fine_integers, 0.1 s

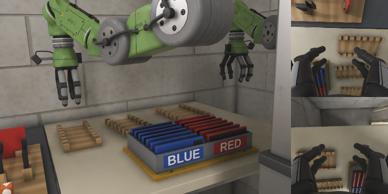R 469 -332 176, 0 0 -100, -100 0 0, 74, tips 18 -45 146, 18 45 147, -18 45 146, -18 -45 147. L 475 329 172, 0 0 -100, 100 0 0, 72, tips 18 44 146, 18 -44 147, -18 -44 146, -18 44 147. Base. Camera -315 432 317, 89 -41 -20, -42 -91 -4
46902,-33193,17597,-22228,22173,-22,7351,1845,-4455,14638,1842,4497,14688,-1842,4484,14641,-1842,-4483,14670,47546,32921,17221,22221,22190,0,7238,1831,4445,14615,1842,-4394,14650,-1842,-4353,14603,-1842,4401,14658,0,0,0

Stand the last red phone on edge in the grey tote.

done
